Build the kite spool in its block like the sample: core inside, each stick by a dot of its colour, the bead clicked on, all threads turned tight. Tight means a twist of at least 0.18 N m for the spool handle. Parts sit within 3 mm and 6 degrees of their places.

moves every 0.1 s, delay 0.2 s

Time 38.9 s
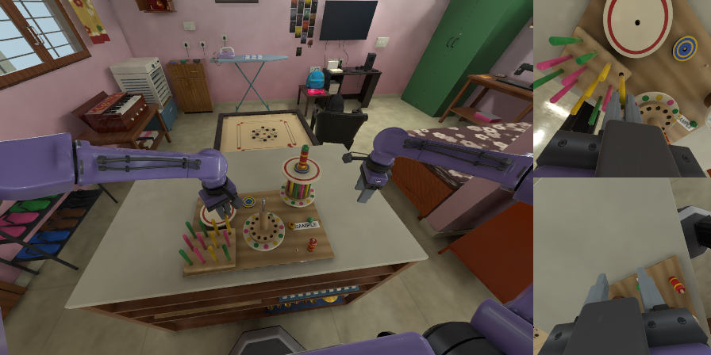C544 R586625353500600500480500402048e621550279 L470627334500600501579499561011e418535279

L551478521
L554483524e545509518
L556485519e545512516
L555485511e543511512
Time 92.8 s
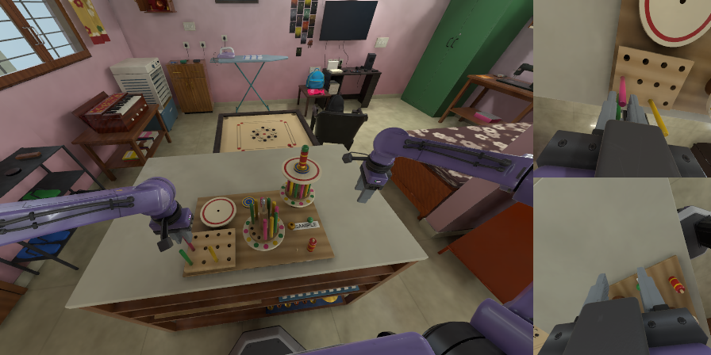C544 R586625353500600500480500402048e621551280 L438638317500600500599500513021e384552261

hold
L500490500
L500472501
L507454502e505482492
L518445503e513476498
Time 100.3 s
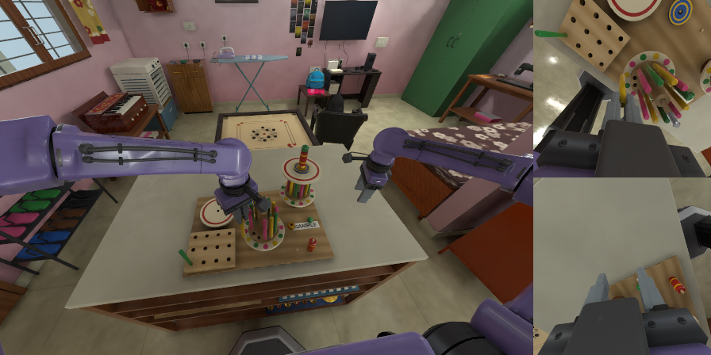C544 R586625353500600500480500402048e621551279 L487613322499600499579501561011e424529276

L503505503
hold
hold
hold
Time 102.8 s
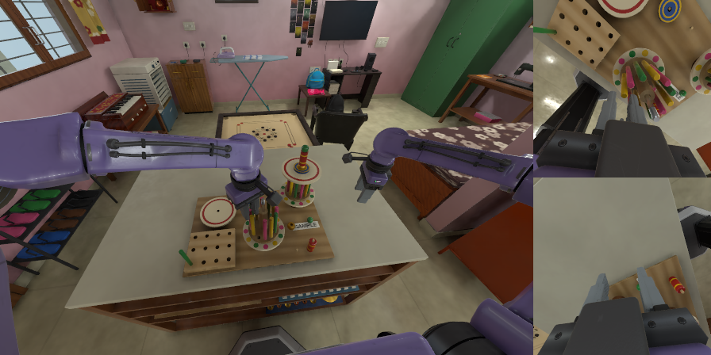C544 R586626353500600500480500402048e621551279 L490612324500600500579500562021e426529277

L438512481500485500500e456499470
L438517481499484501500e458502470
L440520480499484501500e460506470
L442524480499484501500e463509471
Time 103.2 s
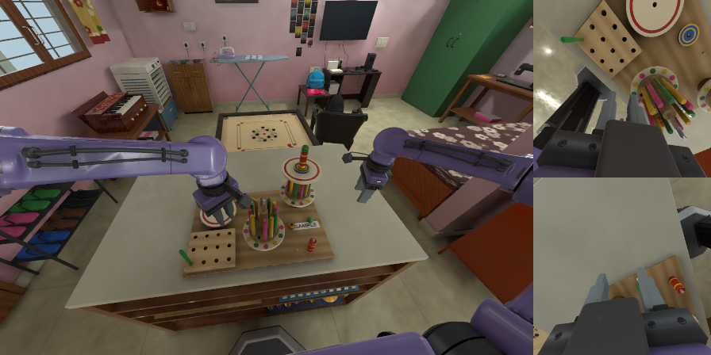C544 R586625353500600500480500402048e621551279 L472611318501600501569499573021e412527267

L444528479500484501500e465511471
L450535480500484501500e471513477
L459542482500484501500e478513487
L473544487499487500500e487512499
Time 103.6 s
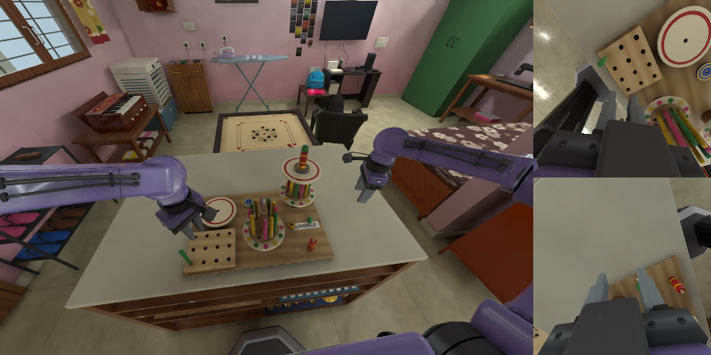C544 R586625353499600500480500402048e621551279 L451619311500600500554500584021e398530256

L486541493499492500500e496510509
L495530498500496500500e501508512
L499517500e502504509
Le501501504
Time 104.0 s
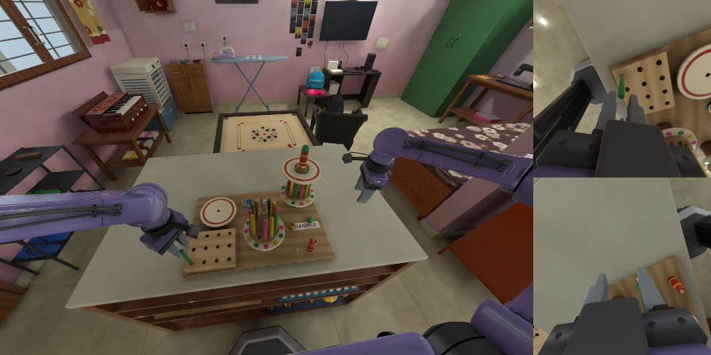C544 R586625353500600500480500402048e622551280 L440634306501600500539500592021e392535254

hold
hold
hold
L500500500500500500479
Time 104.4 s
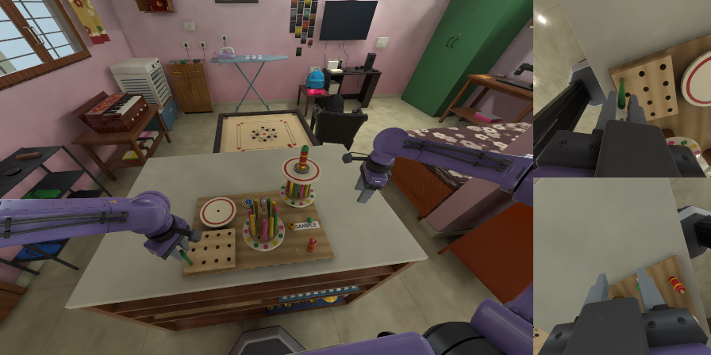C544 R586626353500600500480500402048e621551279 L440638306500600500538500592021e392536256

hold
hold
hold
L500490500
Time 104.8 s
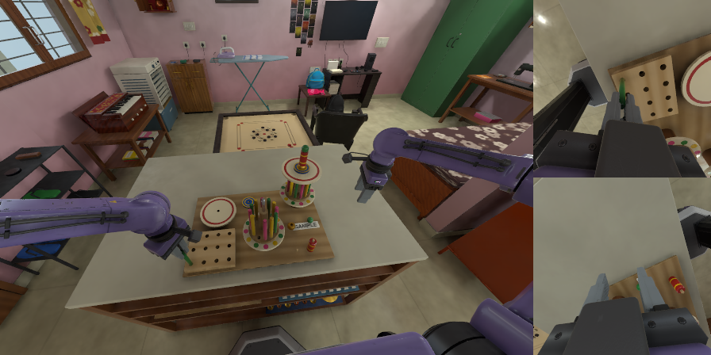C544 R586626353500600500480500402048e621551279 L440638306500600500538500592011e392535256

L501473500e499493486
L506457500e502487481
L516451500e508484484
L529457500e518481496
L544468501e528480509
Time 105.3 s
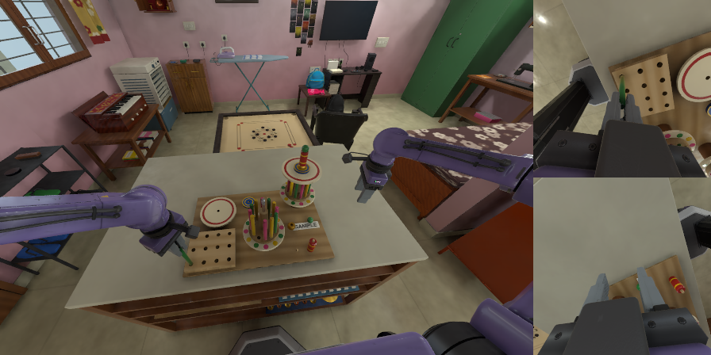C544 R586626353500600500480500402048e621551279 L440631306500600500538499592011e392533252

L555480502e536480520
L561489502e542483527
L563494505e544487529
L562495509e546492530
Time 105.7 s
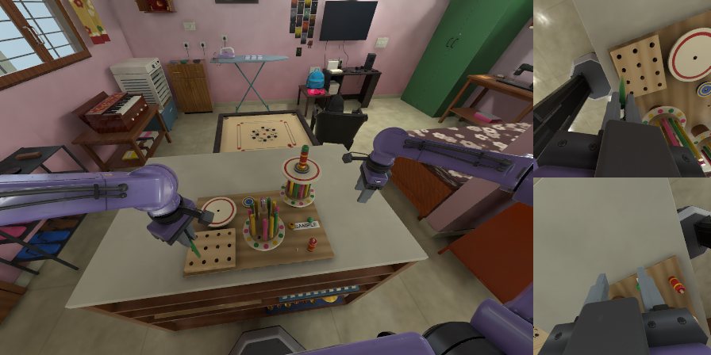C544 R586625353500600500480500402048e621551280 L453618307500600500538500592011e401526253

L560493517500500499500e546497530
L557491524e546501529
L554491528e544505528
L550493529e541508526
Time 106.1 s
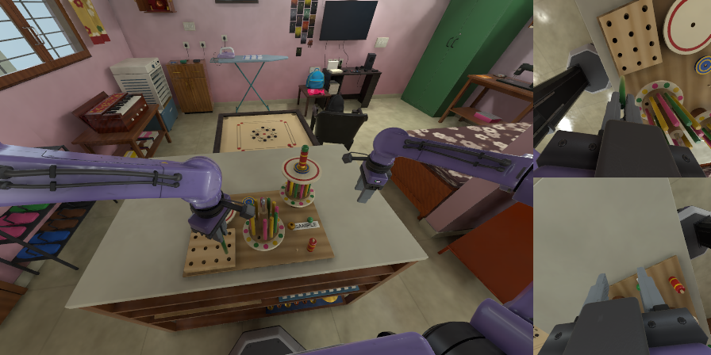C544 R586625353500600500480500402048e621551280 L475616310499600500538501592011e417522263

L541498526e535510522
L528506520e526510518
L516509512e516508512
L506507506e507505506
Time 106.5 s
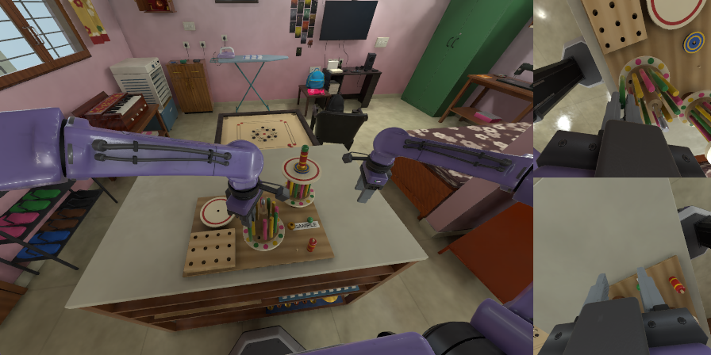C544 R586625353500600500480500402048e621551279 L492613319499600499538501592011e432524273

Le502502502
hold
hold
hold
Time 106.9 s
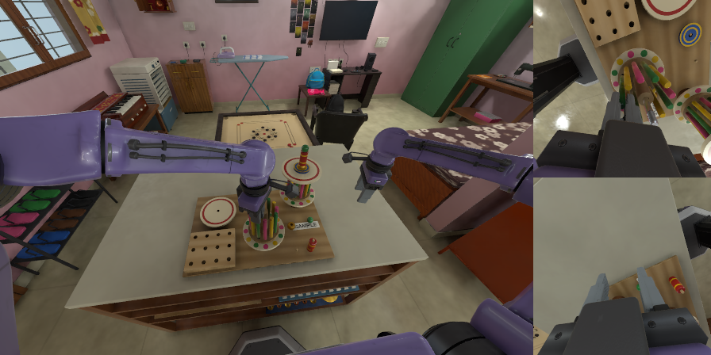C544 R586625353500600500480500402048e621551279 L497615322500600500538500592011e436526276

L500503500
L499505500
L499507500
L499507500
L500510500
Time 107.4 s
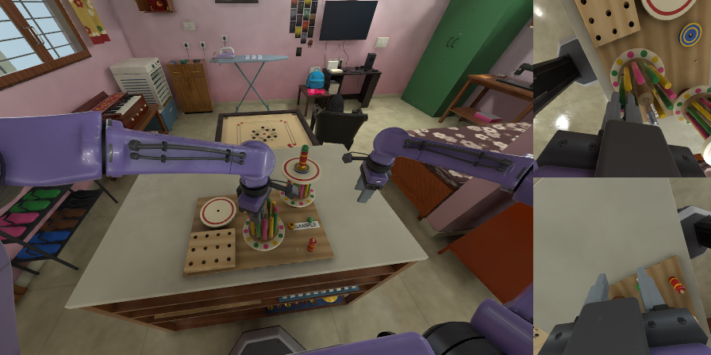C544 R586625353500600500480500402048e621551279 L497616322500600500538500592011e436526276

L500512500
L500510500
hold
hold
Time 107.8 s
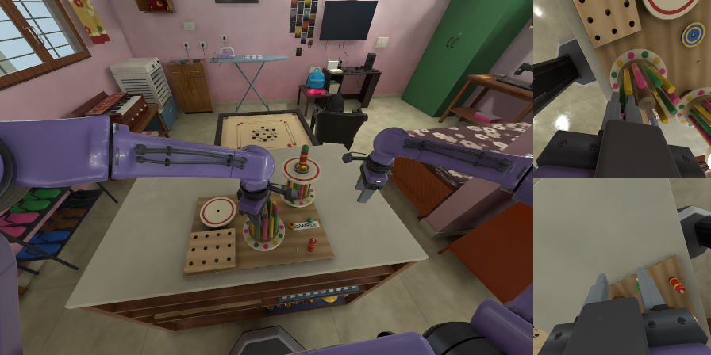C544 R586625353500600500480500402048e621551279 L497619322500600500538500592011e437527277

hold
L500500499500500500517
hold
L500500500
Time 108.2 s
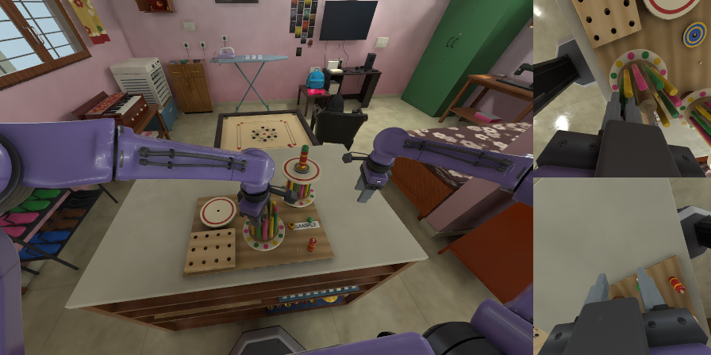C544 R586625353500600500480500402048e621551279 L497620322500600500538500592011e437527277

hold
L499491500
L499476499e494494493
L495463496e488489487
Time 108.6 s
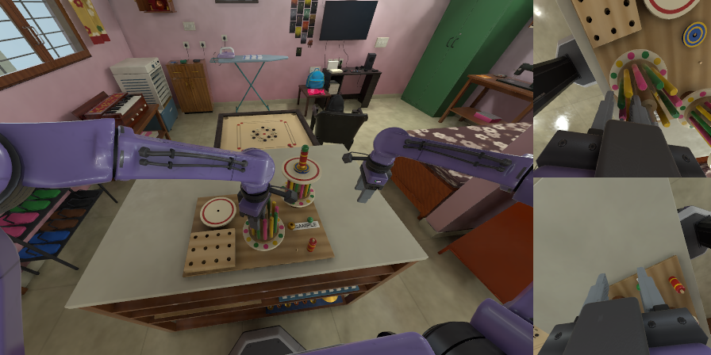C544 R586625353500600500480500402048e621551279 L497620322500600500538500592028e437527277

L489459491e483486482
L477468485e475486478
L463482481e466489476
L450499483e459495477
